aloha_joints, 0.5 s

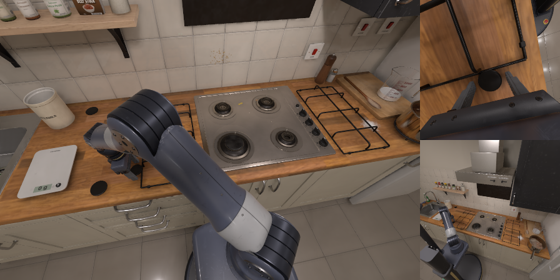R joints -49 55 67 -7 64 -37, 426 380 16, 1 -16 -99, -100 1 -1, 70. Torso joints 566. Base. Head -10 52. Camera 15 142 675, 61 -11 -79, -17 -99 0
[-0.850, 0.968, 1.166, -0.122, 1.124, -0.653, 0.63, 0.566, 0.000, 0.000, 0.000, -0.173, 0.906]

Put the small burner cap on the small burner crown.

[-0.848, 0.966, 1.170, -0.118, 1.117, -0.656, 0.37, 0.566, 0.000, 0.000, 0.000, -0.173, 0.906]
